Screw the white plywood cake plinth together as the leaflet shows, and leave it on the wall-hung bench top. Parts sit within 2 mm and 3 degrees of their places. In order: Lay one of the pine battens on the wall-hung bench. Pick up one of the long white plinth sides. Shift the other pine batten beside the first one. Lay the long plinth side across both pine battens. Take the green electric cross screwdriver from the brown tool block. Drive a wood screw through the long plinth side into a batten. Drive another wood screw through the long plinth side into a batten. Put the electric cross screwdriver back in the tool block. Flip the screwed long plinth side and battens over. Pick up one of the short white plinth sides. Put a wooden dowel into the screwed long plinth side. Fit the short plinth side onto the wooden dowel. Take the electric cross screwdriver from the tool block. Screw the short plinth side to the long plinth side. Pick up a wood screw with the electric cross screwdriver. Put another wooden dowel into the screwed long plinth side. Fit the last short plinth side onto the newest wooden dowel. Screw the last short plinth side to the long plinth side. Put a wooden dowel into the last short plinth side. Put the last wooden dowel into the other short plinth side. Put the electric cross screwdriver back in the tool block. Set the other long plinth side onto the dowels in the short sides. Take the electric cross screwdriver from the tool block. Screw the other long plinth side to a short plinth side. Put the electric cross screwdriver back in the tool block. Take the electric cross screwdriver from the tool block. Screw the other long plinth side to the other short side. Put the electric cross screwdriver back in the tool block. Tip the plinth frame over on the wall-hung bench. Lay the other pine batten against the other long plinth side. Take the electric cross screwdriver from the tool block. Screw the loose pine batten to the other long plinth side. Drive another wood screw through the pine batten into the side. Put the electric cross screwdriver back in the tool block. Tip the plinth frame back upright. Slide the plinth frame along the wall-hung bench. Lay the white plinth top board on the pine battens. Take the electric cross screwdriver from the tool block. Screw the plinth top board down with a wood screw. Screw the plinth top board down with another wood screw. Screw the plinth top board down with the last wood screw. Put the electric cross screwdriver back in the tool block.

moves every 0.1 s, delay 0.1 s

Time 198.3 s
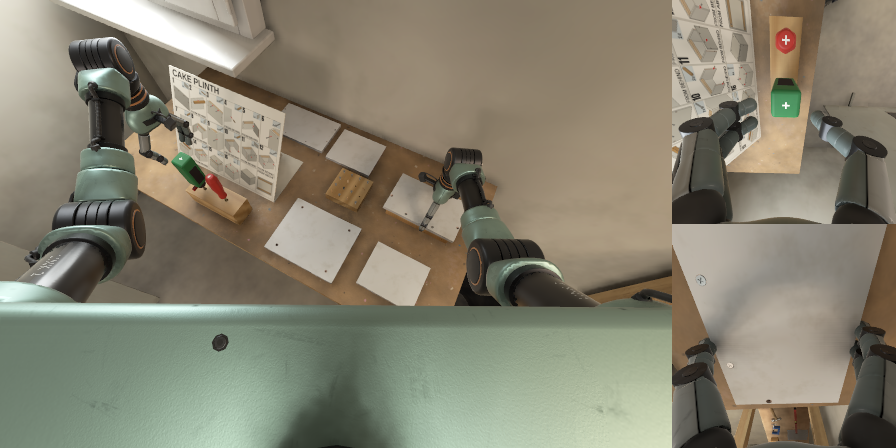C565 R577698358499600499551501586126t500417641i512579643m488579643e570614283 L396641370501600500450500413059t500539645i512463646m488462647e410600293

R501478499t500539510i500468508m500472508
R500478497t500536508m500474506
R500483497501500499500t500525503i500477502m500478503
R500486499t500476495i500519496m500517496
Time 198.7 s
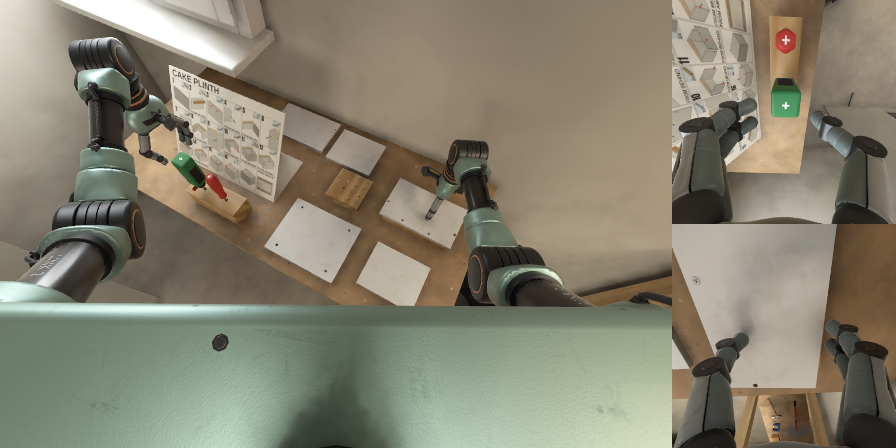C565 R577690358500600500551500586076t500456651i512549651m488550651e571616280 L396641370501600500450500413059t500539645i512463646m488462647e410600293

Rt500468494i500527495m500525495
R501497499i500526495
hold
hold
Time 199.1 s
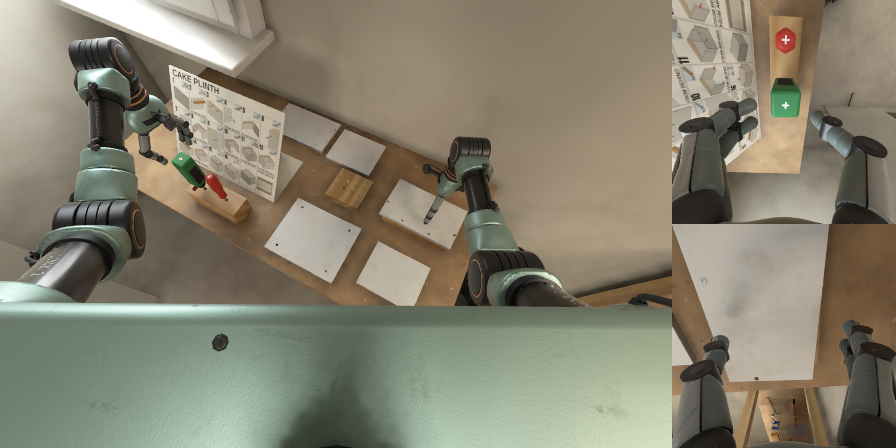C565 R578688358500600500551500586126t500425646i512574647m488574646e571617279 L396641370501600500450500413059t500539645i512463646m488462647e410600293

R496499498t500498499
R491500498t500490494i500509494m500509494
R485501497t500482488i500517488m500517488
R481501497500501500500i500516489m500516489
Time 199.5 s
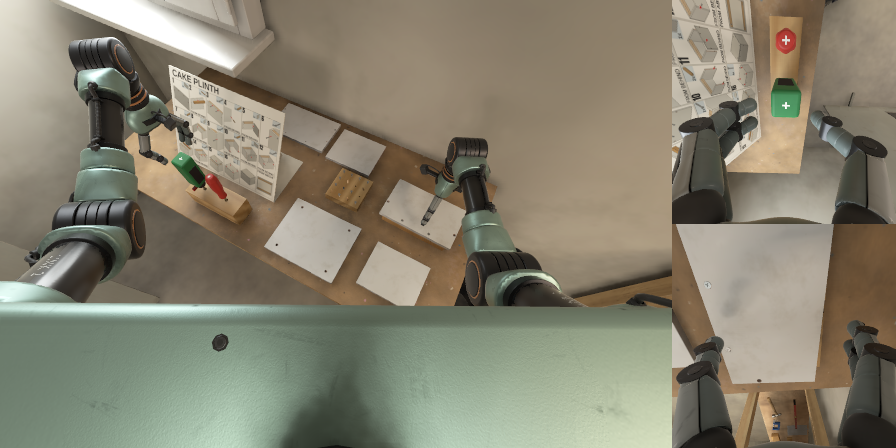C565 R575689358500600500551500586126t500420643i512578644m488578644e570617279 L396641370501600500450500413059t500539645i512463646m488462647e410600293

R481501496
R485501497
R490501498t500499499
R493500498
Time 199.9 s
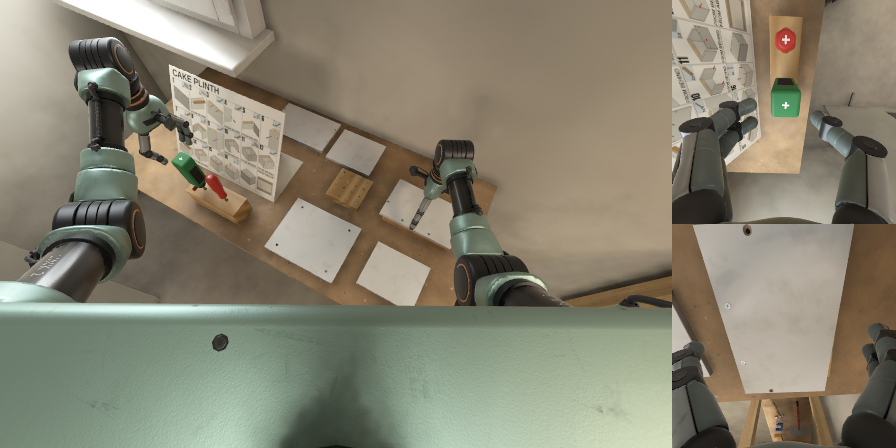C565 R568689357500600500552500585126t500407633i512591635m488592635e565618278 L396641370501600500450500413059t500539645i512463646m488462647e410600293

R497500498
hold
hold
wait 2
R500503499
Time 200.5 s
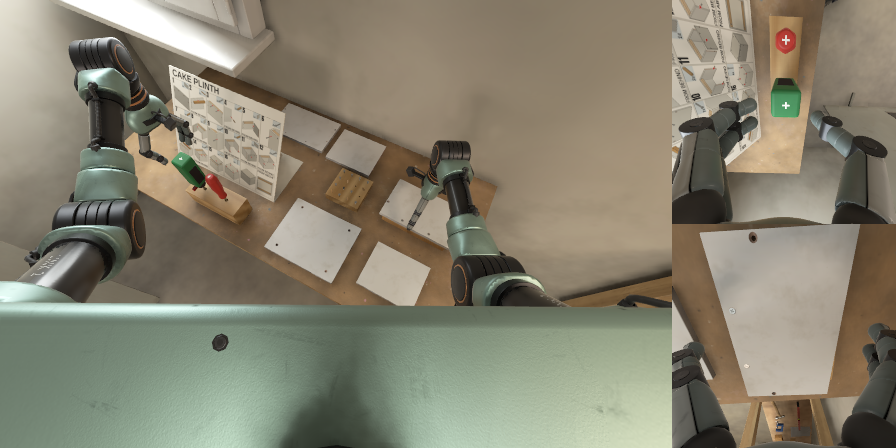C565 R567690356500600500552500586126t500407633i512592635m488592635e564618277 L396641370501600500450500413059t500539645i512463646m488462647e410600293

R500508499
R500514499
R500517500500501500500
R500516499
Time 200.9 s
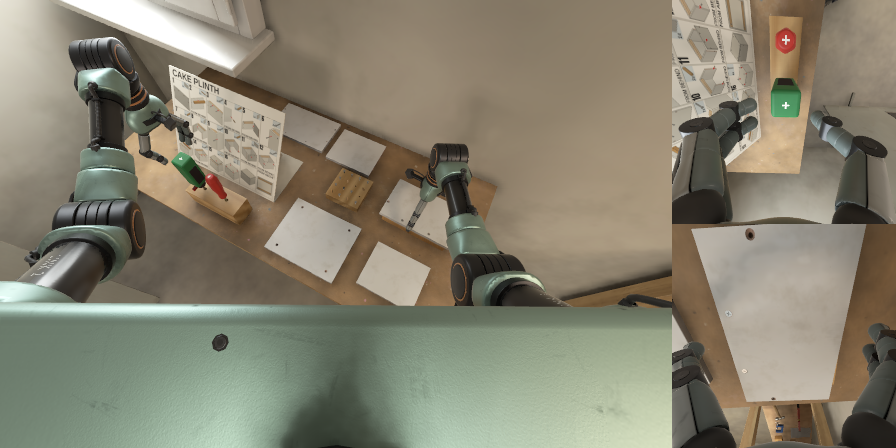C565 R567693357500600500552500585126t500407633i512592635m488592635e564618278 L396641370501600500450500413059t500539645i512463646m488462647e410600293

R500513499
R501509499
R501506499
hold
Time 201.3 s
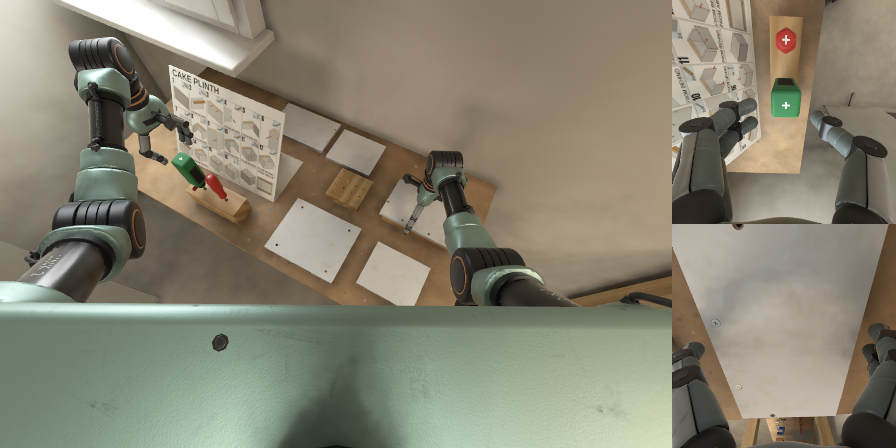C565 R566700357500600500553500585126t500407633i512592635m488592635e563616281 L396641370501600500450500413059t500539645i512463646m488462647e410600293

hold
hold
Rt500508506i500492506m500492506
Rt500512509i500488509m500488509
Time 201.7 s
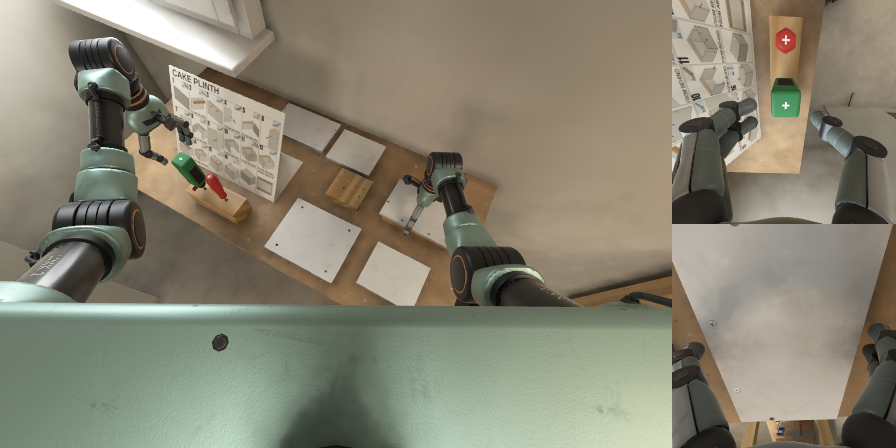C565 R567700357500600500553500585126t500407633i512592635m488592635e563616281 L396641370501600500450500413059t500539645i512463646m488462647e410600293

Rt500512508i500488508
Rm500492505
R500500498t500504502i500497501m500497501
Rt500504502i500497501m500497501
Rt500508504i500493503m500494503
Ri500492504m500492504
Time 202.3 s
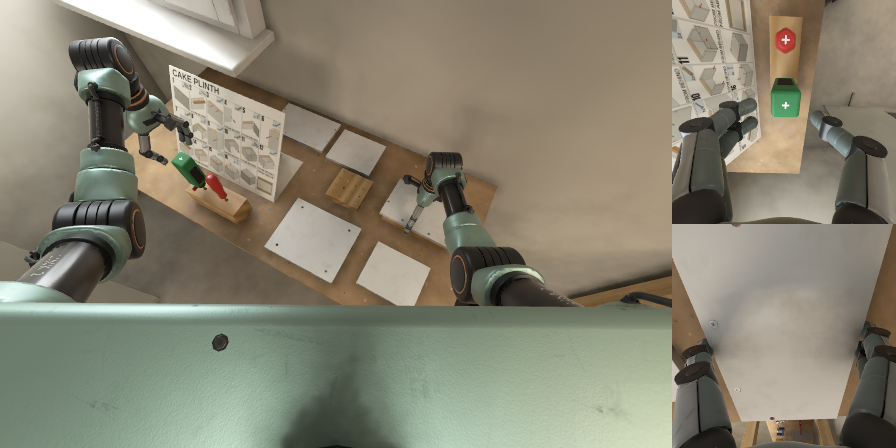C565 R567700357500600500553500585126t500417641i512583641m488584641e563616281 L396641370501600500450500413059t500539645i512463646m488462647e410600293

Rt500509504i500491504m500491504
Rt500509504i500491504m500491504
Rt500510504i500490504m500490504
Rt500511505i500490505
hold
Rt500513506i500488505m500489505
hold
Rt500515506i500487505m500488505
hold
Rt500517507i500486506m500486506
hold
Rt500518507i500484506m500485506
Rt500519507i500483506m500484506
Rt500520508i500482507m500483507
R500499498
R500496498t500522508i500481507m500482507
R500493498
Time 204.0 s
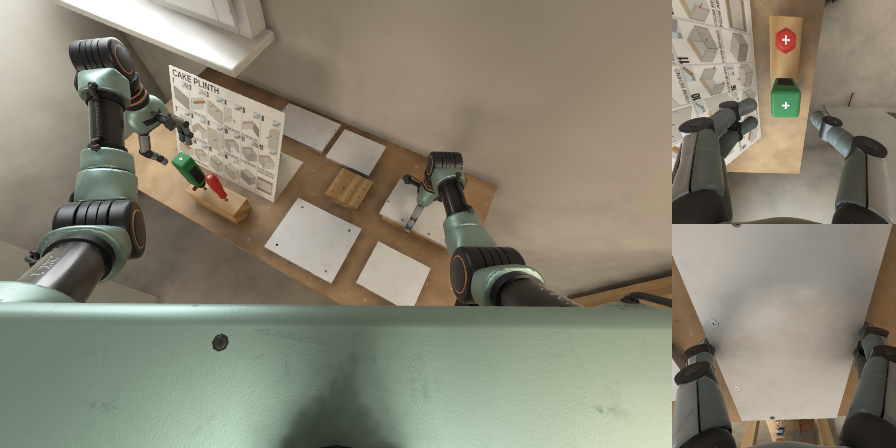C565 R566700357500600500553500585126t500418641i512582642m488582642e563616281 L396641370501600500450500413059t500539645i512463646m488462647e410600293

R500488499t500524508i500480507m500481507
R501484500t500525509
R501481500t500526509i500478508m500480507
R500480499t500527509
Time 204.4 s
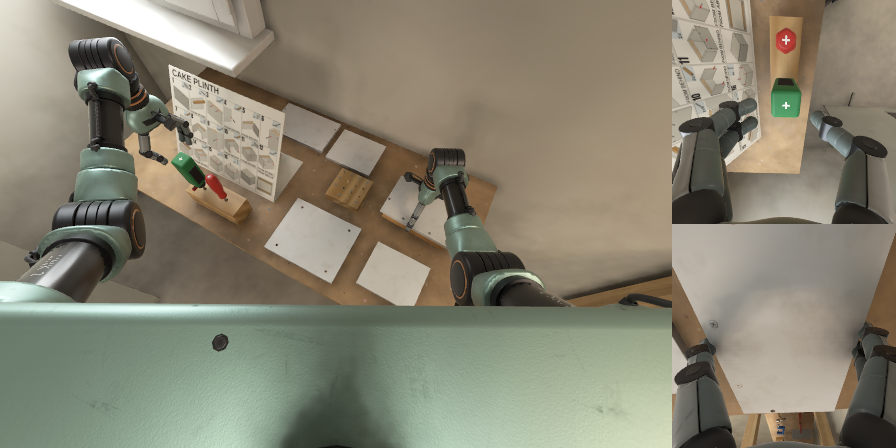C565 R566696356500600500553500585126t500418641i512581642m488581642e564617279 L396641370501600500450500413059t500539645i512463646m488462647e410600293

R500483499
R500487499t500529509i500476508m500478507
R501491500t500530509
R501494499t500531509i500475508m500477507
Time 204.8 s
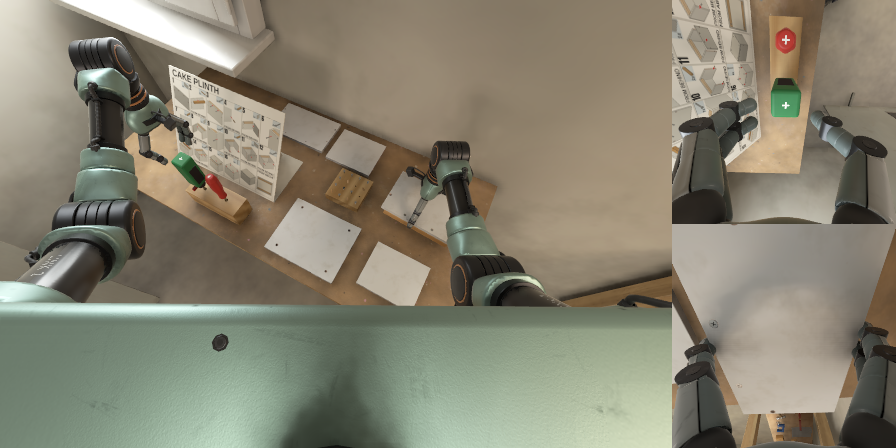C565 R566690356500600500553500585126t500418641i512581642m488581642e564618277 L396641370501600500450500413059t500539645i512463646m488462647e410600293

Rt500532509i500474508m500476507
hold
Rt500534509i500472508m500475508
R500498499
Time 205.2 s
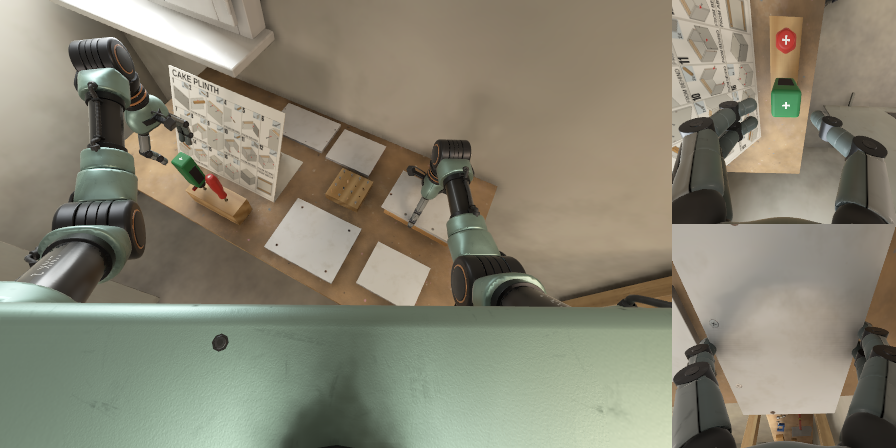C565 R566689356500600500553500585126t500418641i512581642m488581642e564618277 L396641370501600500450500413059t500539645i512463646m488462647e410600293

Rt500536509i500471508m500473508
hold
Rt500538509i500469509m500472508
hold
R498495497501499501500t500540509i500468509m500470508 L500497498500499499500t500508500i500491500m500492500
R494491493502499504500 L500495497499497497500t500517500i500483500m500483500
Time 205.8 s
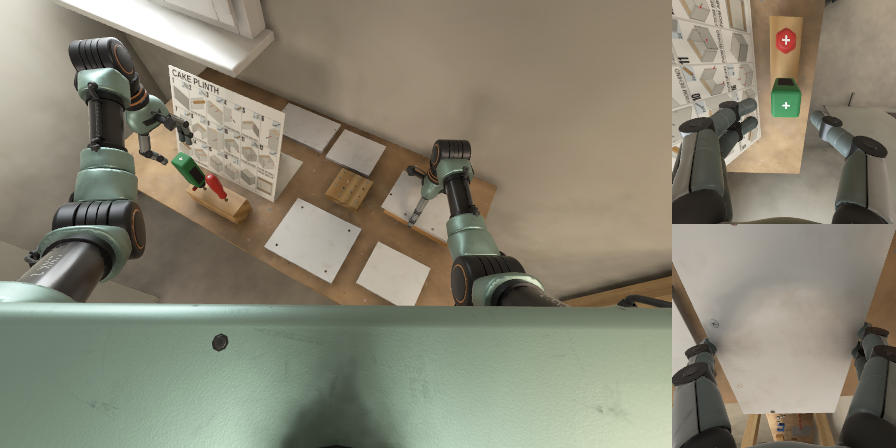C565 R566689356500600500553500585126t500418641i512581642m488581642e564618277 L396641370501600500450500413059t500539645i512463646m488462647e410600293

R490487489503498507500t500542509i500466509m500469509 L503494495498495494500t500524500i500476500m500476500
R486482485504497510500 L509494493498495490500t500527500i500476500m500473499
R482478481505497512500t500544509i500464509m500467509 L516497490498497487500t500524498i500474497m500473496
R479475478506496515500 L523502487499499484500t500525492i500472491m500473491
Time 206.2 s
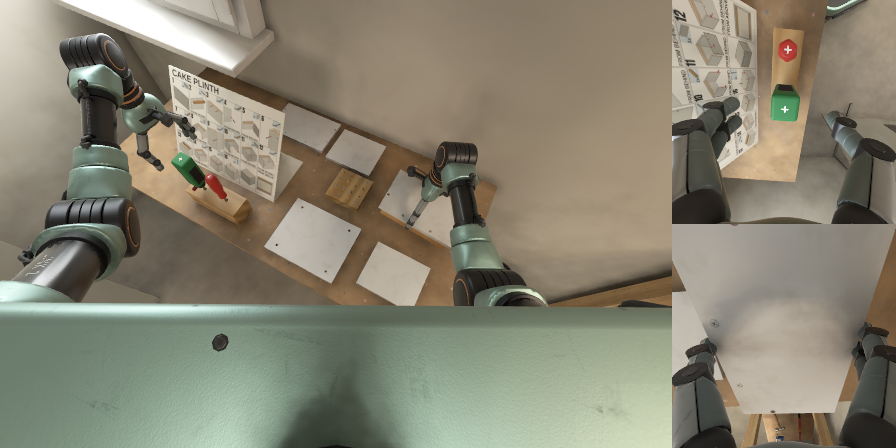C565 R562685353491599505550501587126t500418641i512581642m488581642e565621270 L398640369509600498455502411106t500562646i512440647m488439647e408598293

R477473477506496516500t500546509i500463509m500466509 L530506484499501482500t500519491i500479491m500481491
R476472476506495516500 L535507482499503481500t500514492
R476472477507495517500t500548509i500461509m500464509 L538507480499503481500
R477473477507495517500 L539507478498503481500t500502498
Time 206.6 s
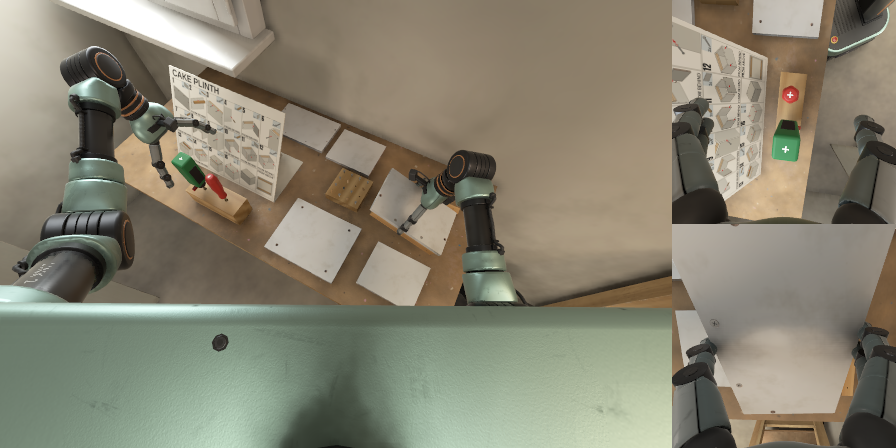C565 R552674344469594513544503590126t500418642i512581642m488581642e569625257 L410642363534594496456511411126t500588638i512413639m488413639e406602289

R477473477506496517500 L541506476497503481500
R477474478506496516500t500547509i500462509m500465509 L542505474496503481500
R477474478507496516500 L542504471494502482500
R476473478507495517500t500546509i500463509m500466509 L542503469493502482500
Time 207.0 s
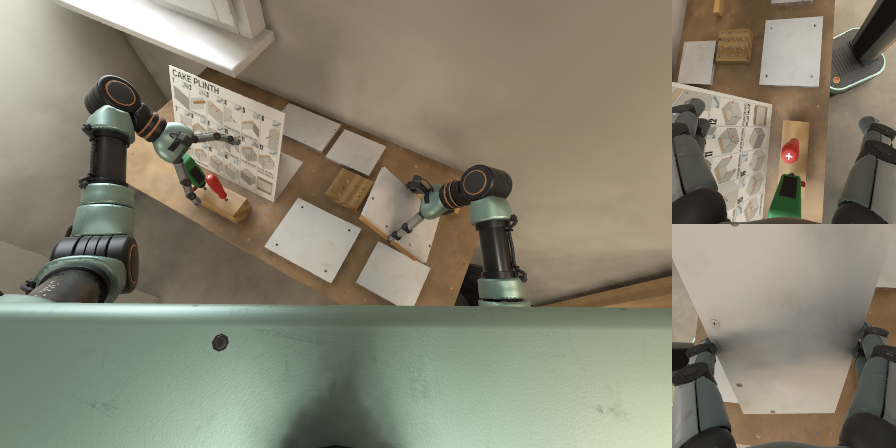C565 R541663335447582519538503593126t500418642i512580642m488581642e574626245 L428645353557581490457520412126t500590636i512412638m488412638e406608281

R477473477507495517500t500545509 L541501468492502482500
R477474478507496517500 L541499468492501483500
R477475478506496516500 L539498468491501484500
R476474478507495516500 L539497467490501483500
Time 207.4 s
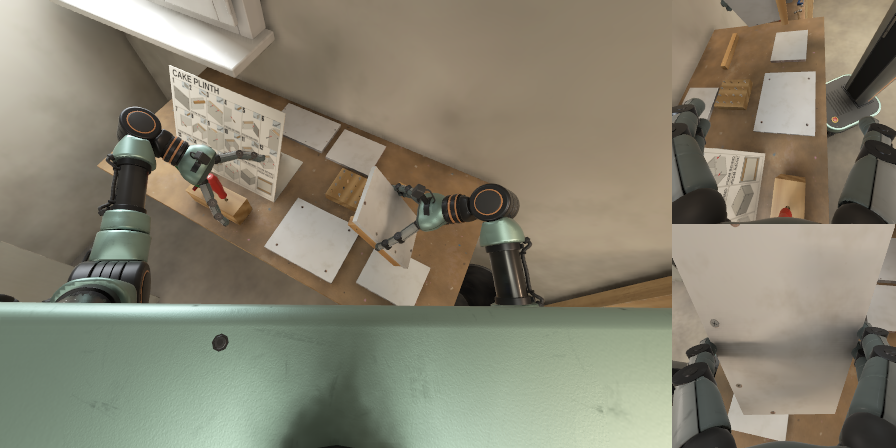C565 R529650325425562523530501595126t500418641i512580642m488581642e579625232 L449645338577560480460520410126t500590636i512412638m488412638e411616270

R476474478507495516500 L537495467490501484500
R475473477507496517500 L537493466489500484500
R475474477507496517500 L536492467489500484500
R476474478507495517500 L535491468489500484500
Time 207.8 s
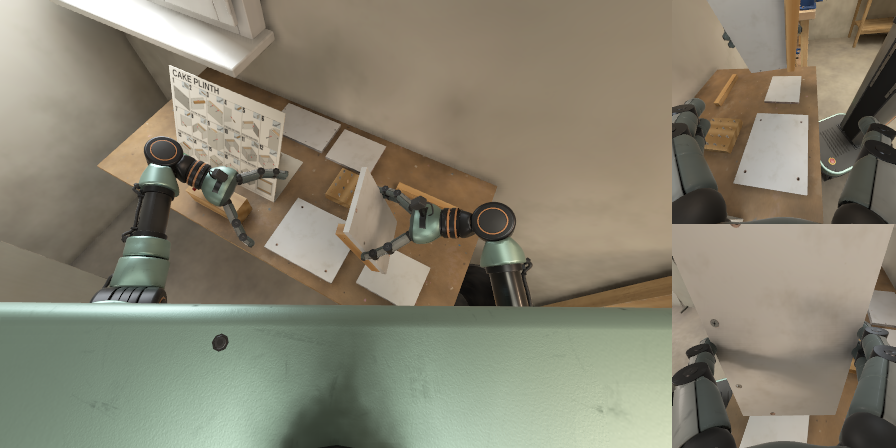C565 R519640317413544523525498597126t500418641i512580642m488581642e577625224 L463643326587540472464516408126t500590636i512412638m488412638e416621263

R477475479506495516500 L532490471491499484500
R478477481506496514500 L529490476492499485500
R481480483505497512500 L525491480494498487500
R485484486504497510500 L519492485496498489500
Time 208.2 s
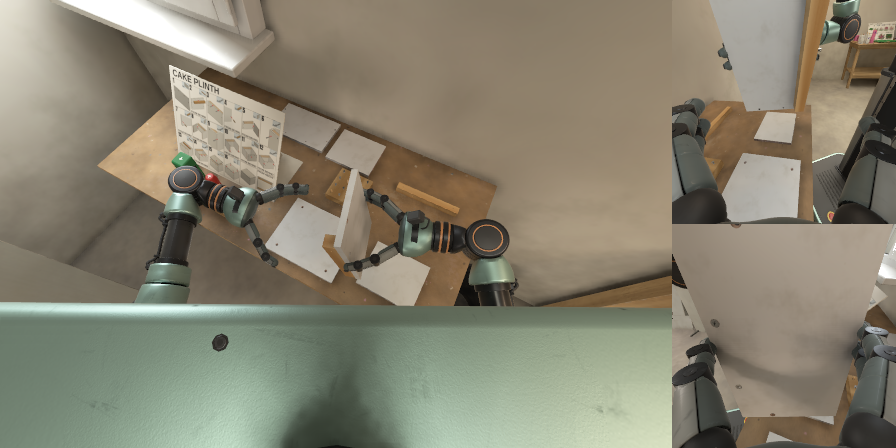C565 R509629309404520521520493598126t500418641i512580642m488581642e569624217 L477639315594515469468511406126t500590636i512412638m488412638e423625253

R488487489503497508500 L515494489497498491500
R492491492502498506500 L510495493498498494500
R496494495 L506497496
hold
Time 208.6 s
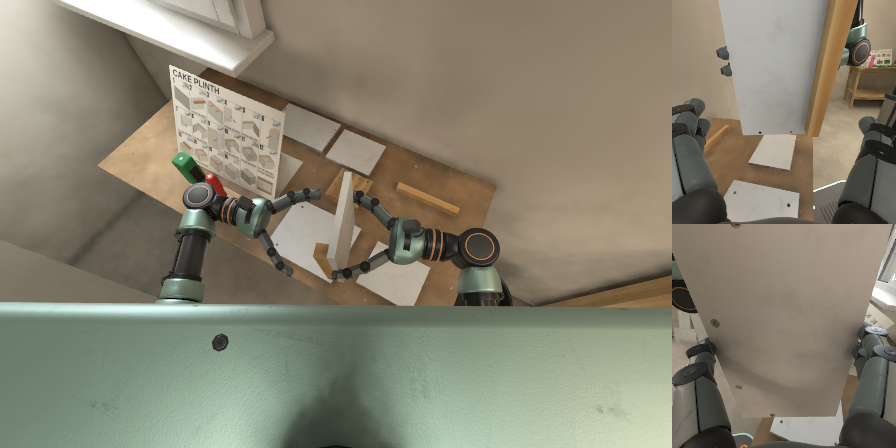C565 R504624304402508518517491598126t500418641i512580642m488581642e562624214 L484636310596501472472510405126t500590636i512412638m488412638e428627247

hold
R500499499
R500499499500500501500
hold
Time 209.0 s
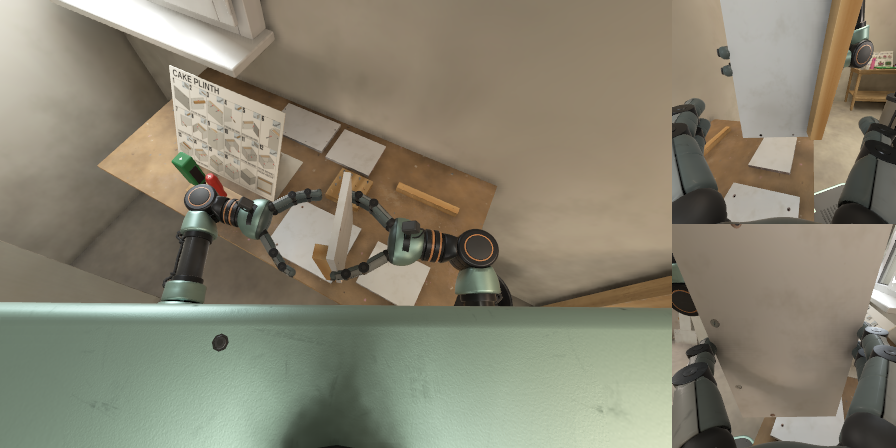C565 R503623304402507518517491598126t500418641i512580642m488581642e561624214 L484636310596501472472510404126t500590636i512412638m488412638e429627247

hold
hold
L505499497500500499500
L510499496500500498500
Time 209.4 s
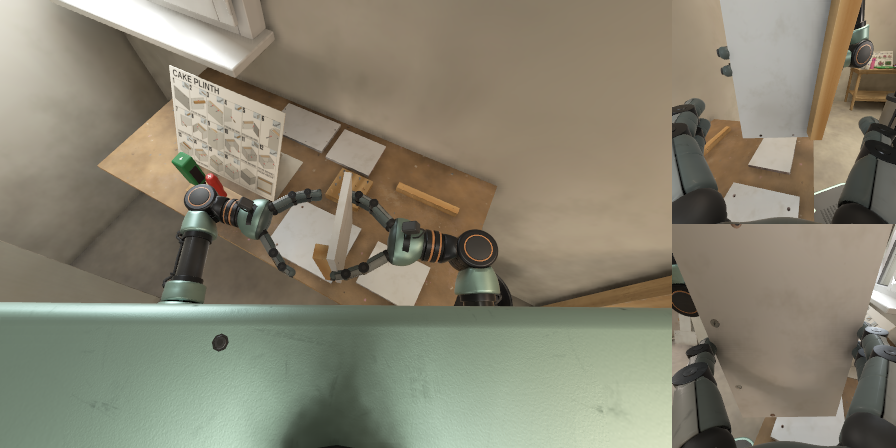C565 R503623304402506518517491598126t500418641i512580642m488581642e561624214 L485636310596501472472510404126t500590636i512412638m488412638e429627247

L517500494500500498500
L522500493500500498500
L524500493500500497500
L524500493
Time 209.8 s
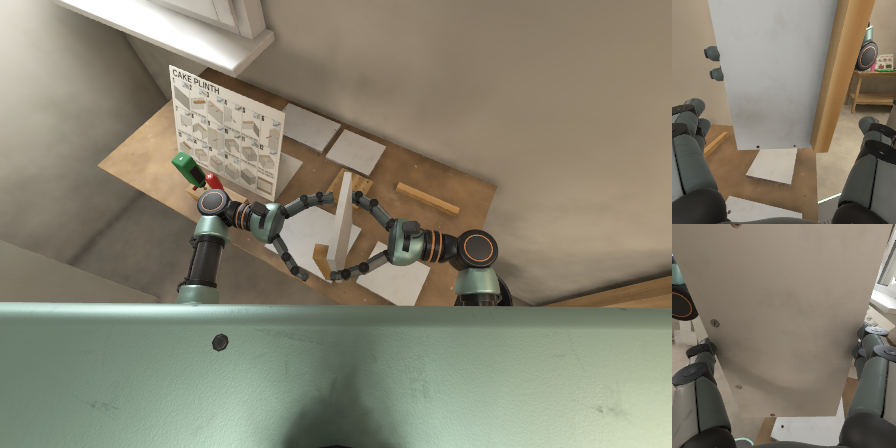C565 R503623304402506518517491598126t500418641i512580642m488581642e561624214 L492636308596497472473511404126t500590636i512412638m488412638e435628245

L521500493500500499500
L517499494500500499500
L511499496
L507499497
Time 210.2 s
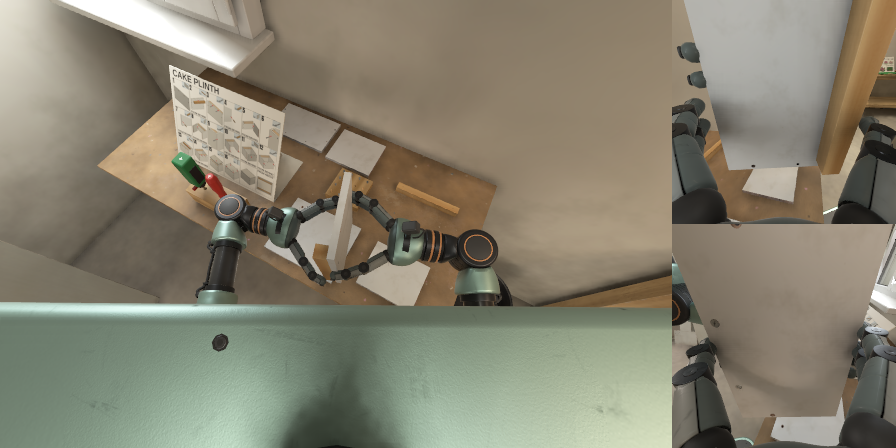C565 R503623304402506518517491598126t500418641i512580642m488581642e561624214 L500636305596495472473511404126t500590636i512412638m488412638e443628243

L503499498
L501499498
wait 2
Lt500493505i500510506m500508506
Lt500489508i500512508m500512508
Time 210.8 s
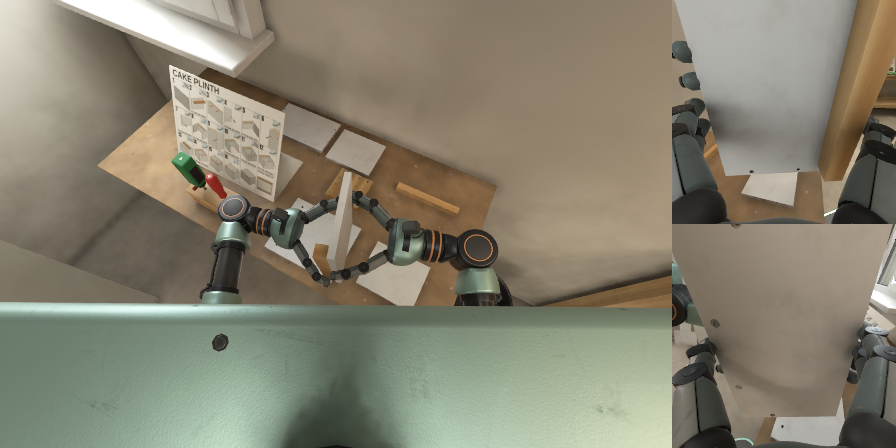C565 R503623304402506518517491598126t500418641i512580642m488581642e561624214 L502636305596495472473511404126t500590636i512412638m488412638e445628242

Lt500489507
Lt500499501i500502501m500502501
Rt500544509i500462509m500467509 Lt500489505i500510504m500510504
Lt500472510i500524508m500523508
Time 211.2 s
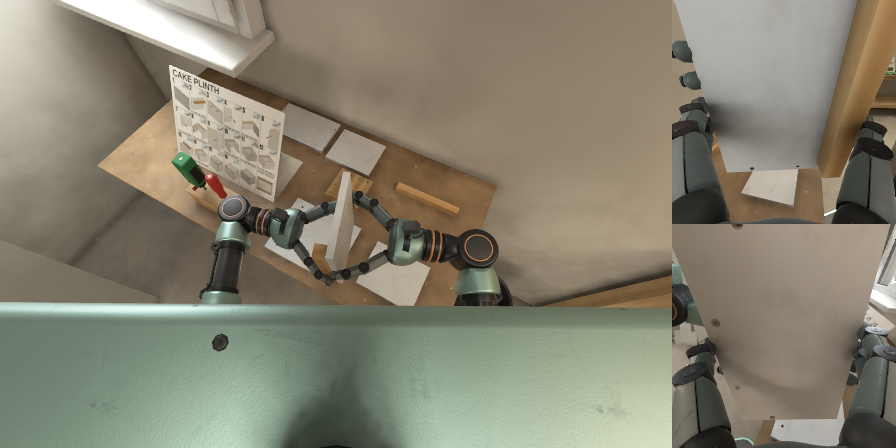C565 R503623304402506518517491598126t500418641i512580642m488581642e561624214 L502636305596495472473511404126t500587639i512416641m488416641e445628242

Lt500453511i500538510m500538510
Lt500449510i500542509m500541509
Li500542509m500542509
Lt500453509i500543509m500543509
hold
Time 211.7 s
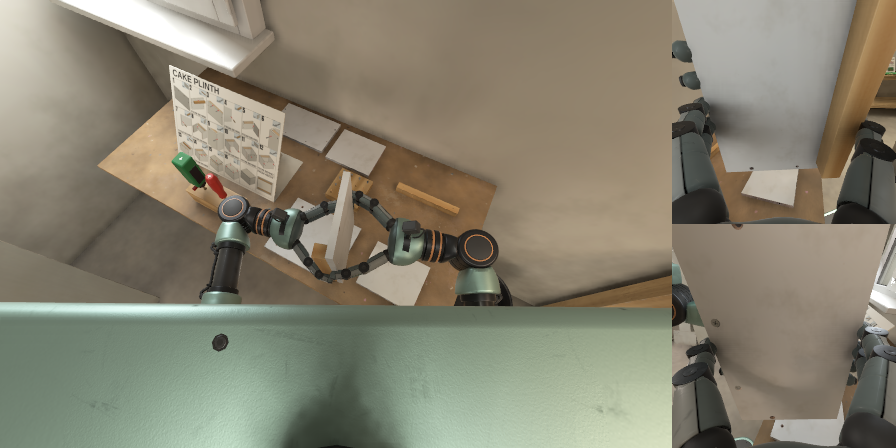C565 R503623304402506518518491598126t500418641i512580642m488581642e561624214 L502636305596495472473511404126t500581640i512417641m488418642e445628242

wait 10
Li500543509
hold
hold
hold
Li500544510
hold
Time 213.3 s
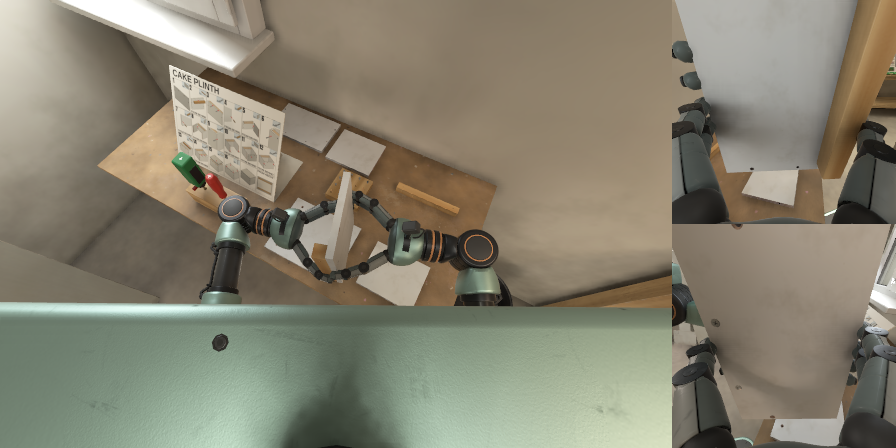C565 R503623304402506518518491598126t500418641i512580642m488581642e561624214 L502636305596495473473511404126t500581640i512418642m488418642e445628242

Lt500454510
hold
hold
hold
Rt500543509i500461509
Lm500541509
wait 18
Lm500542510
Li500544510
hold
hold
hold
Li500545510
hold
hold
hold
hold
Rt500528508i500474508m500479507
Rt500506503i500494503m500495502
Rt500499499i500501499m500501499
Rt500498499i500502499m500502499
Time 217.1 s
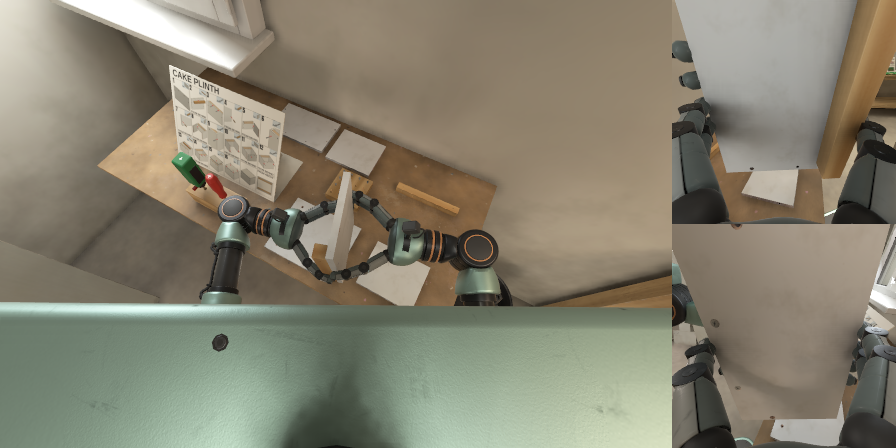C565 R503623304402506518518491598126t500416640i512582642m488582641e561624214 L502636305596495473473511404126t500582640i512418642m488418642e445628242

Rt500498498i500503498m500503498 Lt500454510
Rt500495496i500505496m500505496
Rt500488490i500513491m500513491
Rt500492494i500510494m500510494 L500498499
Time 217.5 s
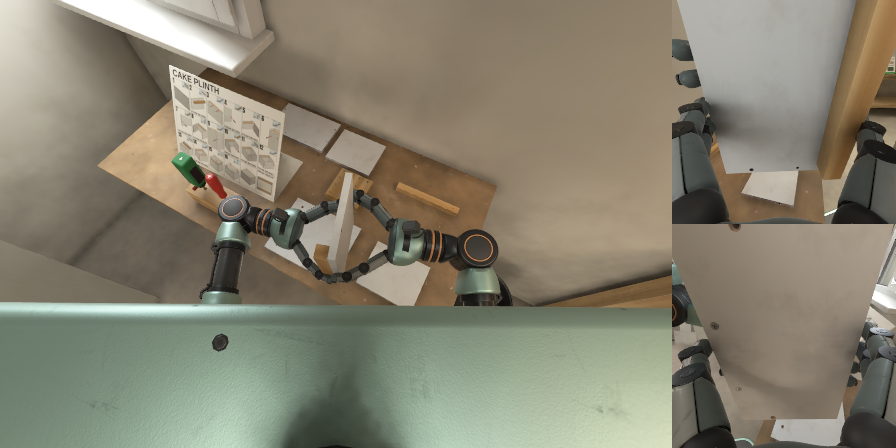C565 R503623304402506518517491598126t500411636i512588638m488588637e561624214 L502636305596495472473511404126t500582640i512418642m488418642e445628242

Rt500496497i500505497m500504497
Ri500499501m500499501
Rt500501501i500498501m500498501
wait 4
R500500498501500500500 Li500546510
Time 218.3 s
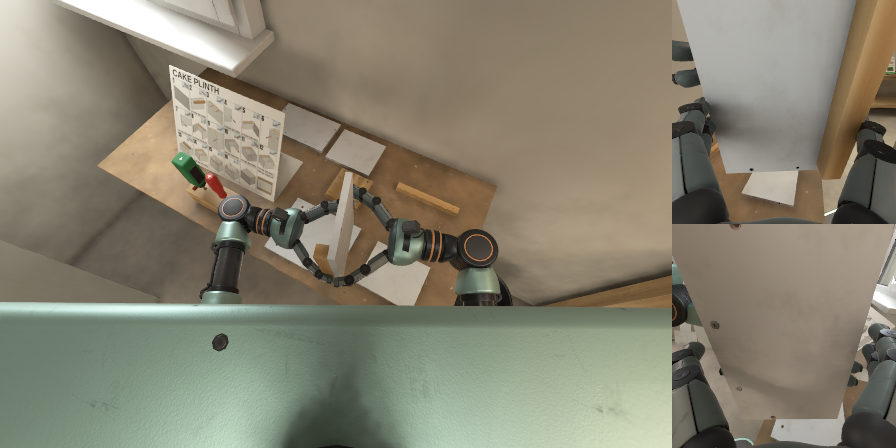C565 R503623304402506518517491598126t500407633i512592635m488592635e561624214 L502636305596495472473511404126t500582640i512418642m488418642e445628243

hold
R500499499
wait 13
Lt500455510
hold
hold
hold
hold
hold
hold
hold
Li500547509
hold
hold
hold
hold
hold
hold
hold
hold
hold
R507499497
